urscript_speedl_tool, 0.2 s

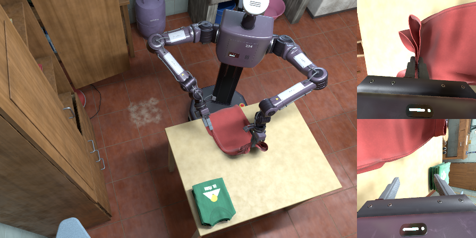R 226 1569 768, 39 64 -67, 19 -76 -62, 80. L 478 1586 663, -6 93 -36, -27 33 91, 6. Base. Camera 2505, 3 89 46, 100 -3 0

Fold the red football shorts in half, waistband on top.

speedl(in_tool([0.003, 0.004, 0.009, 0.01, 0.00, 0.00]), a=5) # right
rq_move(70) # right
speedl(in_tool([-0.004, -0.007, 0.006, -0.01, 0.00, 0.00]), a=5) # left
rq_move(245) # left
set_base([-0.086, -0.048, 0.00])
